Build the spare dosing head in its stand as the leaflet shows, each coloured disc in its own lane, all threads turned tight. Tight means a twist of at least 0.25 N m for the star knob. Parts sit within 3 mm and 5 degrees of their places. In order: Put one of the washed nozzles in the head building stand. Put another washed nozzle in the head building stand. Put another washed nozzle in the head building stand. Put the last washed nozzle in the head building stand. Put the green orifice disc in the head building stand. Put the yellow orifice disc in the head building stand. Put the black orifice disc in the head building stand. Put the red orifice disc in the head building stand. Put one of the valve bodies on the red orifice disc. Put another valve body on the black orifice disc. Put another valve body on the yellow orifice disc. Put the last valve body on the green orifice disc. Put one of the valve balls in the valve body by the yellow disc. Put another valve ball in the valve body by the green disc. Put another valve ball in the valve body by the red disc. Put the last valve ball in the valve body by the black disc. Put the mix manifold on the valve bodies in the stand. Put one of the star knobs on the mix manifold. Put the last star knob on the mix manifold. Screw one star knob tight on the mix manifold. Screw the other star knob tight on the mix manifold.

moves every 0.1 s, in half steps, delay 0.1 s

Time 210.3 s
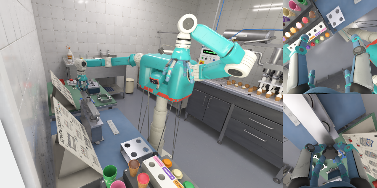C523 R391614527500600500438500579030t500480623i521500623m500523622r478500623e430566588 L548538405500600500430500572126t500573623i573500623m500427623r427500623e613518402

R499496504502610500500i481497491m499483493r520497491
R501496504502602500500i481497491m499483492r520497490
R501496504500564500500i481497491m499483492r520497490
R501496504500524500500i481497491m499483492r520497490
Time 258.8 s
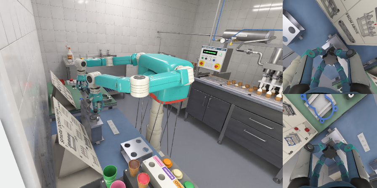C523 R390615527500600500546500411033t500477623i521500623m500523623r479500623e433564586 L443614445501600500410501457029t500522623i523500623m500480622r476500623e508555412

R502496502498608498500t500513495i485500493m500483493r517500492 L500496502500608502500t500485493i478501489m500518490r522501489
R502496500498608498500t500514494i483500492m500481492r519500491 L500494502500608500500i478501490m500518491r522501489
R502496500500608500500t500513495i485500493m500483493r517500492 L498494502500608500500i479501490r522501489
R502496502500608500500t500512495i486500493m500484493r516500493 L499494504500608500500i479501490r522501489
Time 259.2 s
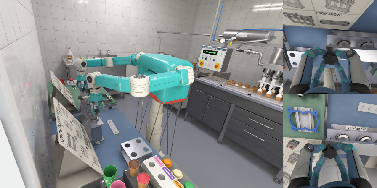C523 R390615527500600500468500405032t500478623i521500623m500523623r479500623e434565585 L443614444500600500406500535028t500522623i522500623m500481622r476500623e508555412

R502496502500610498500 L501494504502610500500i479501490r522501490
R500496502498610498500 L501494504502610500500i479502490r522502489
R502496502500608500500e502506500 L501494504500608500500i479502490r522502489
R502496502500608500500 L501494506500610500500i479502490r522502489
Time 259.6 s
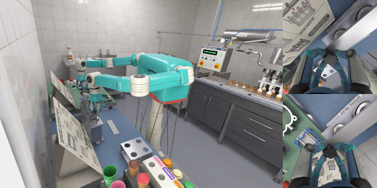C523 R390615527500600500409500459032t500477623i521500623m500523623r479500623e434567585 L443614444500600500461500592028t500522623i522500623m500481622r476500623e508554412

R502496502500608500500 L501494506500608500500i479502490r522502490
R502496502498608500500 L503494506502608500500i479502490r522502489
R500496502498608500500 L503494506502608500500i479502490r522502490
R500496502500608500500e502506498 L503494506500608500500i479502490r522502490
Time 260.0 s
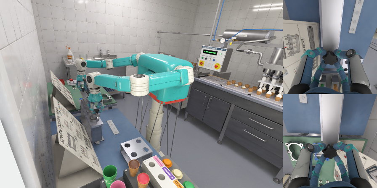C523 R390615527500600500407500537032t500477623i521500623m500523623r479500623e435570584 L442614444500600500539500592028t500522623i522500623m500481622r476500623e508554412

R502496502500610500500t500513495i485499493m500483493r517499493 L505494505500610500500i479502490r522502490
R502496502500608500500t500515494i482499492m500481492r519499492 L505494505500610498500i479502490r522502490
R502496502500608500500t500516493i481499490m500479490r521499490 L505494503500608498500i479503490r522503490
R502496502500608500500t500512495i486499494m500484494r516499493 L505494503500608500500i479503490r522503490
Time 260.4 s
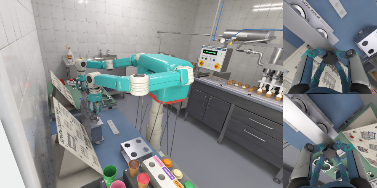C523 R390615527500600500454500589032t500478623i521500623m500523623r479500623e435571583 L442614444500600500590500543028t500522623i522500623m500481622r476500623e507554412

R502496502500608500500i486499494r515499493 L507494503500608500500i479503490r522503490
R502496502500602500500i486499494r515499493 L506494501500602500500i479503490r523503489
R502496502500564500500i486499493m500484493r516499493 L506494501500564498500i479503490r523503489
R502496502500524502500 Li479503490r523503489
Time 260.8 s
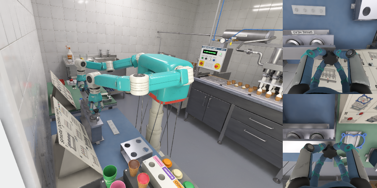C523 R390615527501600500529500596032t500477623i521500623m500523623r479500623e436575582 L442614445500600500595500468028t500522623i522500623m500481622r476500623e507553412

Rt500513495i485499493m500483493r517499492 L504494501500504500500i479503490r523503489
Rt500512495i486499493m500484493r516499493 Li479503490r523503489
Rt500514494i484499492m500482492r518499491 Li479504490m500517492r523504489
Rt500509496i489499495m500488495r512499495 Lt500488495i484503493m500513494r517503493
R502496502500498500500t500503499i496500499m500496499r504500499 L506494501500496500500t500496498i494501498m500505498r506501498
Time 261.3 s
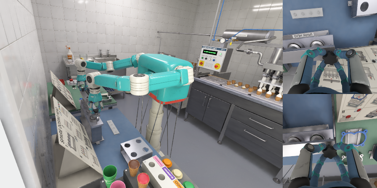C523 R390615527500600500531500595032t500477624i521500623m500523623r479500623e436575582 L442614445500600500594500466028t500522623i522500623m500481622r476500623e507553412

R502496502500494500500t500499500i501500500m500501500r499500500 L506494501500494500500t500501500i501500500m500499500r499500500
R502496502500486500500t500498500i502500500m500502500r498500500 L504496501500486498500t500502500i502500500m500498500r498500500
R502498502500474500500t500497500i503500500m500503500r497500500e499490504 L504496499500472498500t500503500i503500500m500497500r497500500
R502498502500442500500t500496500i504500500m500504500r496500500 L504498499498440500500t500504500i504500500m500497500r497500500
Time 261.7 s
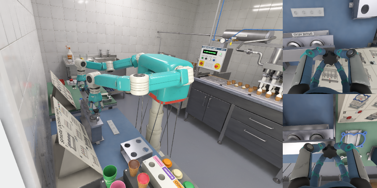C523 R390615527500600500524500597036t500475624i523500623m500525623r477500624e436575582 L442614445500600500596500473033t500524623i524500623m500478623r474500624e507553412

R502496502500412502500t500495500i507500500m500505500r493500500 L504498499498410500500t500504500i505500500m500492500r496500500
R502498500500398502500i505500500r494500499 L502498502500398500500t500503500m500492500r497500500
R502498500500394500500r496500499 L502498502500396500500t500502500m500493499
R502498502500394500500r499500499 L502498502500394500500m500497500
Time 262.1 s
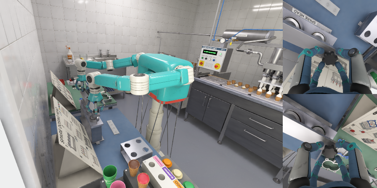C523 R390615527500600501451500587046t500470624i529500623m500530623r470500623e435572583 L443614445500600500589500546045t500529623i529500623m500470623r470500624e507553412

R502496502498396500500t500500499 L502496500500394502500i501500500m500500501e500508498
R502496502498394500500 L502496500500394502500m500501500
R502496500500394502500e497484507 L502496502500396500500
R502496500500396502500 L500496502500396500500m500501500
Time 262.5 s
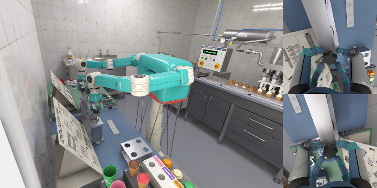C523 R391615527500600500403500526046t500470623i529500623m500530623r470500623e434569584 L443614445500600500529500596046t500529623i530500623m500470623r470500624e508554412

R500496502500396500500 L500498502500396500500
R500496502500396500500 L502498500498396500500
R502496500500396502500 L502496500498394500500
R502498500500394502500 L502496502500394500500
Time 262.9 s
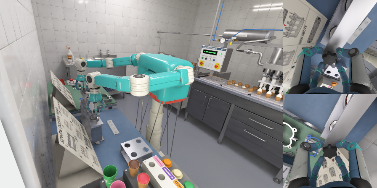C523 R390615527500600500409500460046t500470623i529500623m500530623r470500623e434567585 L442614445500600500462500593046t500529623i530500623m500470623r470500624e507554412

R502498502500394500500 L502498502500396502500
R502496502500396500500 L502498502500396500500
R502496502500396502500e496486503 L502496500500394500500
R502496500500394502500 L502496502498394500500
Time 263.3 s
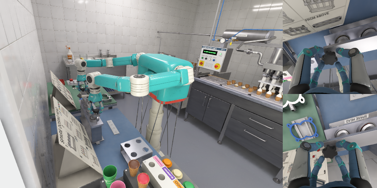C523 R391615527500600500464500407046t500470623i529500623m500530623r470500623e434566585 L442614445500600501408500539046t500529623i530500623m500470623r470500624e508554412

R502496502500394500500 L502498502498394500500
R502498502500394500500 L502498502500394500500e502508500
R500498500500396502500 L502496500500394500500
R502496500500396502500 L502496500500396500500
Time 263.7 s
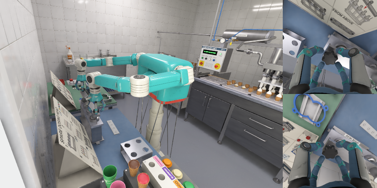C523 R390615527500600500550500413046t500470623i529500623m500530623r470500623e433563586 L443614445500600500412500452046t500529623i530500623m500470623r470500624e508555412

R502496502500394500500 L502498502500396500500
R502496502500394500500 L502498502500394500500
R500496502500396502500 L500496502498396500500
R502498502500394502500 L500496502498396500500
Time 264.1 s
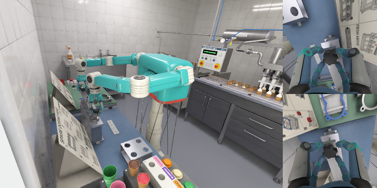C523 R390615527500600500594500465046t500470623i529500623m500530623r470500623e433562586 L443614445500600500462501407046t500529623i530500623m500470623r470500624e508556412

R502498502500402500500e498490500 L502496502500402500500
R502496500500438500500 L502498500500438500500
L502498500500478500500
hold
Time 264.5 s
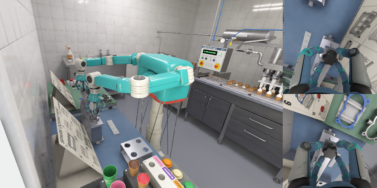C523 R390615527500600500598500521046t500470623i529500623m500530623r470500623e433561586 L442614445500600500518500402046t500529623i530500623m500470623r470500624e508556412

R502498502
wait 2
Rt500504500i495500500m500494500r504500500 Lt500496500i495500500m500505500r506500500
R502498502500502500500 L502496500500502500500
R502496502500504500500t500504500i495500500 Lt500496500m500505500r506500500
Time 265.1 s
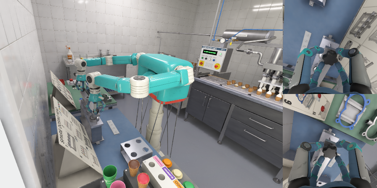C523 R390615527500600500598500521043t500472623i528500623m500528623r472500623e433561586 L443614445500600500518500402042t500528623i528500623m500472623r472500624e508556412

R502496502500504500500t500504500i495500500m500494500r504500500 L502496502500504502500t500496500i495500500m500506500r506500499
R502496500498508500500t500504500i495500500m500494500r504500500 L502496502500510502500t500496500i495500500m500505500r501500499
R502496500498520500500t500502500i495500500m500499499r504500500 L502498502500520500500t500496500i495500500m500506500
R502498502500552500500t500499500i495500500r504500500 L502498502500552500500t500496500i500500499m500506499
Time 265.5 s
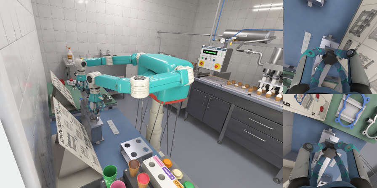C523 R391615527500600500599500512036t500475623i522500624m500524624r476500623e433561586 L443614445500600501509501400032t500523623i524500624m500478624r474500624e508556412

R500498500500584500500i500500499r504500501 L500498502500586500500t500497499i495500498m500505498r507500498
R500498500500598500500t500505499i495500498m500492498r504500499 L500496500500600500500t500491496i487500494m500512494r514500495
R502496500500600500500t500511496i486500493m500484494r512500494 L500496502500602500500t500486493i479500490m500520489r521500491
R502496502500602498500t500515493i478500489m500477490r520500489 L500496502500604500500t500487494i481500492m500518491r518500493
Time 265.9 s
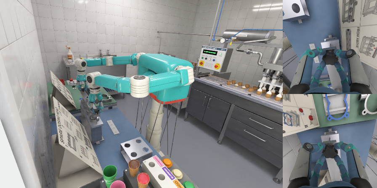C523 R390615527500600500585500447032t500477623i522500623m500522623r478500623e433563586 L443614445500600500443500418029t500522623i522500623m500479623r477500623e508556412

R502496502500602498500t500514493i477500488m500478489r520500489 L500496502500602500500t500489495i484500493m500516492r515500494
R502496502500604500500t500513494e500500500 L500496502500604502500t500488494i482500492m500518491r516500493
R502496502500604500500t500510496i481500491m500481491r517500492 L500496502500604502500t500486494i480500491m500520490r518500492
R502496502500602500500t500508497i484500493m500484493r513500494 L500494502500604500500t500486493i479500490m500521489r520500491
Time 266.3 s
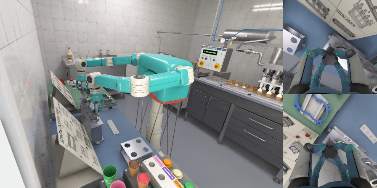C523 R390615527500600500533500406030t500478622i521500623m500522623r479500622e433564586 L443614444500600500404500471029t500522623i522500623m500479623r477500623e508555412

R502496502500602498500 L501494504500604500500
R502496502500600500500 L501494504500602500500
R502496502500602500500 L501494504500604500500
R502496502498602500500 L503494504502604500500
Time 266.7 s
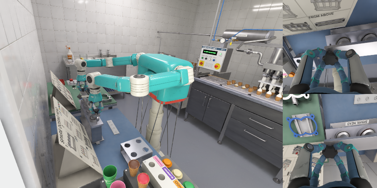C523 R390615527500600500451500413030t500478622i522500623m500522623r478500623e434566585 L442614444500600500416500554029t500522623i522500623m500479623r477500623e508554412

R502496502498604500500 L503494504502604500500
R502496502500602498500e500500498 L503494504500604500500
R502496502500602498500 L503494504500604500500
R502494502500604500500 L503494504500606500500
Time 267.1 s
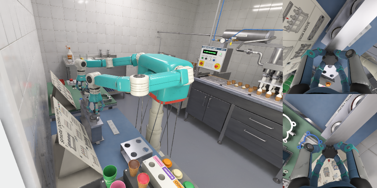C523 R390615527500600500407500462030t500478622i522500623m500522623r478500622e434567585 L442614444500600500469500595029t500522623i522500623m500479623r478500623e508554412

R502494502500602500500t500510496i481500491m500482492r515500493 L503494504500604500500
R502496502500602500500t500512495i479500490m500480491r517500492 L505494503500604500500
R502496502500596500500t500513494i477500488m500478489r520500490 L505494503502598500500i481501491m501521489
R502494502500562500500 L505494503500562500500
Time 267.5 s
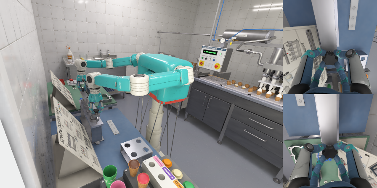C523 R390615527500600500410500543029t500478622i522500623m500521623r478500623e434569584 L442614444500600500551500586029t500522623i521500622m500479623r478500623e508554412

R502494502498524500500i478500489r519500491 L505494503500524500500
hold
hold
hold
Lm501522489r518501491
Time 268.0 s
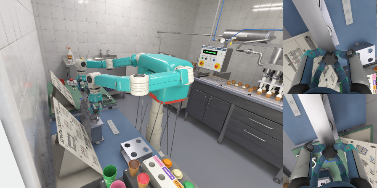C523 R390615527500600500414500551029t500478622i522500623m500521623r478500623e434570584 L442614444500600500558500581029t500522623i521500622m500479623r478500622e508554412

Lm501522489
Lm502522489
Lm502522489
Lm502522489
Lm502522489
Lm502522489
L502494502500522500500t500481489i475500486m502529483r525500486
L502494502500556500500t500480489i473500485m502530482r527500485
L502494502500560500500m502530481
L502494502500534500500m502530482
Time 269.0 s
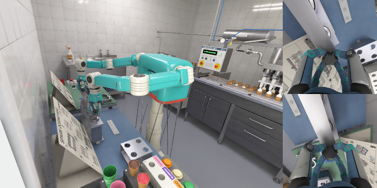C523 R390615527500600500414500551029t500478622i522500623m500521623r478500623e434570584 L442614445500600500572500569029t500521622i521500622m500479623r478500622e507554412

Lm502530482
Lm502530482
Lm502530482
Lm502530482
Lm502530482
L504492501m502530482
Lm502530482
Lm502530482
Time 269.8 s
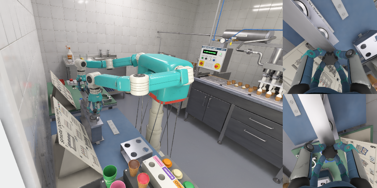C523 R390615527500600500414500551029t500478622i522500623m500521623r478500623e434570584 L442614445500600500580500560029t500521622i521500622m500479623r479500622e507553412

Lm502530482
Rm499478489r518501492 Lm502530482
R502494502500510500500t500515493i474500485m499475486r523501489 Lm502530482
R502494502500538500500t500518491i470500482m499471483r527500486 Lm503530482
R502494502500562500500i469500481m499470482r528500485 Lm503530481
R504494501500548500500t500518490m499470481r528501484 Li474500486m503530481
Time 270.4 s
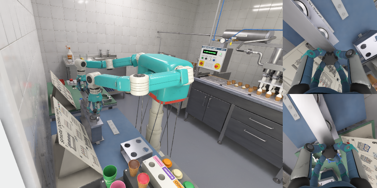C523 R390615527500600500428500569028t500479622i521500623m500521622r478500623e435570584 L442614445500600500580500560029t500521622i521500622m500479623r479500622e508553412

Rm499471481r527501485 Lm503530481
Rm499471481 Lm503530481
Rm499470482 Lm503530481
Rt500514494i476500487m499477488r521500490 Lt500484492i480500490m502524487r521500490
R503492504t500505498i491500497m500491497r508500497 L504490501t500494498i493500498m501509497r507500498
Rt500499500i501500500m500501500r499500500 Lt500501500i501500500m500499500r499500500
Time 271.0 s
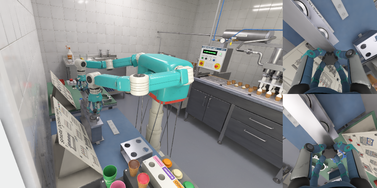C523 R390615527500600500433500574029t500479622i521500623m500521623r478500623e435571584 L442614445500600500580500560029t500521622i521500622m500479623r478500623e508553412

R504492501t500498500i502500500m500502500r498500500 Lt500502500i502500500m500498500r498500500
R504490501t500497500i503500500m500503500r497500500 L503488504t500503499i503500499m500497499r497500499
R502474502t500496499i503500499m500504499r496500499 L502474502t500504499i503500499m500497499r496500499
R505454503t500490500i511500499m500511500r490500500 L504458501t500510500i511500500m500489499r489500500
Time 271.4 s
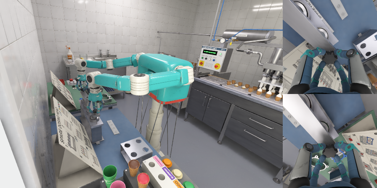C523 R391614527500600500434500575035t500476622i526500624m500524623r475500623e434570584 L443612445500600500581500558036t500525622i524500623m500475623r476500623e508552412

R514432508e493460516 L511436504m500489500
R527420514t500493501i508500500e491438530 L520418511m500492500
R552430527i503500500e498434555 L538418522
R574452540e509452576 L559430532
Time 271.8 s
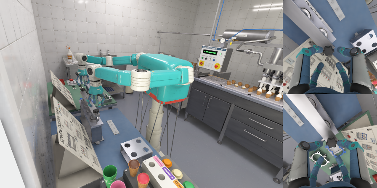C523 R393601529500600500434500575052t500467623i534500623m500533623r467500623e433562587 L444600445500600500581500558054t500533623i533500623m500466623r467500623e508546410

R585476546e518478578 L572448538t500501500
R585492546 L574464540e522488474
R572506538 L563482533
R552510527 L545494524
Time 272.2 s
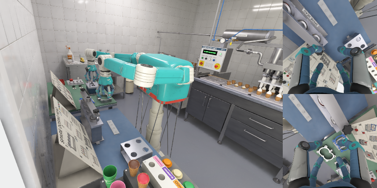C523 R410595538500600500434500575055t500466623i535500623m500534623r466500623e437555603 L459589453499600500582501558056t500534623i534500623m500465623r465500623e513540405

R529498515 L525490514
R511484506 L509482505
R502484500 L502484502
hold
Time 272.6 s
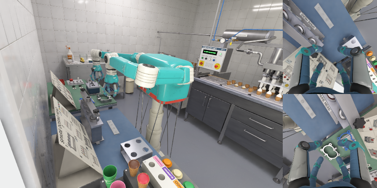C523 R417595541500600500434500575055t500466623i535500623m500534623r466500623e439555609 L465586456500600500581500558056t500535623i534500623m500465623r465500623e514539403

R502496500
hold
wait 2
R500500502 L502498500
R500500500 L500500500
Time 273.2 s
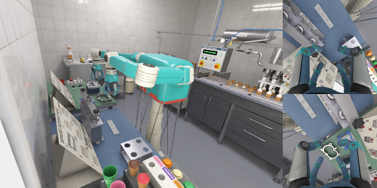C523 R417594541500600500434500575055t500466623i535500623m500534623r466500623e439555609 L465586456500600500581500558056t500535623i534500623m500465623r465500623e514539403

hold
hold
hold
R502498502
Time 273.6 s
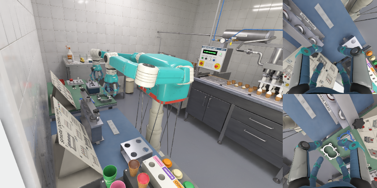C523 R417595541500600500434500575055t500466623i535500623m500534623r466500623e439555609 L465586456500600500581500558056t500535623i534500623m500465623r465500623e514539403

hold
hold
hold
hold
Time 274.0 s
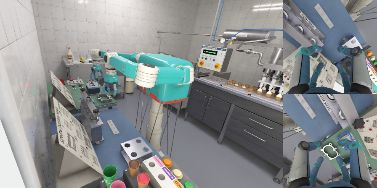C523 R417595541500600500434500575055t500466623i535500623m500534623r466500623e439555609 L465586456500600500581500558056t500535623i534500623m500465623r465500623e514539403

hold
hold
hold
hold
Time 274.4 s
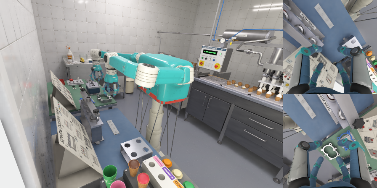C523 R417595541500600500434500575055t500466623i535500623m500534623r466500623e439555609 L465586456500600500581500558056t500535623i534500623m500465623r465500623e514539403

done
